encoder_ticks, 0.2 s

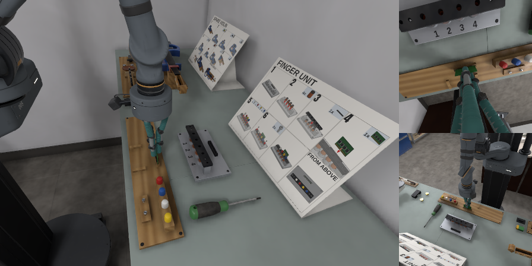R joints 43 -48 34 132 -3 16 -30, 452 -81 51, 0 0 -100, 51 -86 0, 5. Torso joints 820. Base. Camera 405 -547 493, 29 73 -62, 95 -30 8
2539,1497,2436,3553,2010,2228,1706,5,820,0,0,2048

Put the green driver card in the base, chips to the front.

2536,1501,2416,3554,2003,2252,1700,0,820,0,0,2048
